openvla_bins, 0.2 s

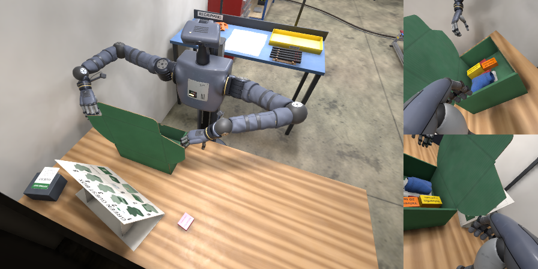R -562 -109 1083, 6 78 63, 37 57 -74, 64, tips 15 8 124, 21 86 125, 4 86 125, -13 87 122, -28 89 109. L -40 53 985, -16 62 77, 97 23 2, 80, tips 15 1 125, 21 -94 126, 4 -94 125, -12 -95 122, -28 -95 107. Base. Camera 962, 2 -65 -76

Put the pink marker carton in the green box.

128 128 128 128 128 128 170 128 128 128 128 128 128 128 128 128 128 128 128 128 128 128 155 145 117 129 118 113 213 128 128 128 128 128 128 128 128 128 128 128 128 128 128 128 128 128 128
